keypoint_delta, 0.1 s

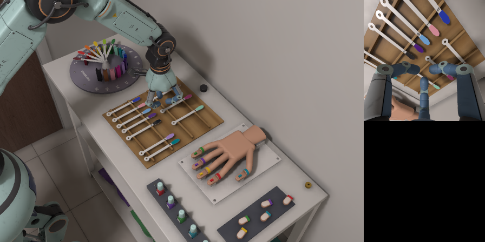R -59 954 868, 0 100 1, 65 -1 76, 21, tips 0 -19 133, 17 9 133, -16 9 133. Base. Camera 1829, 0 77 64, 100 0 0

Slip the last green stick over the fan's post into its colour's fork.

R531518466504501503500501494t500500500i500500500m500500500 B500500500
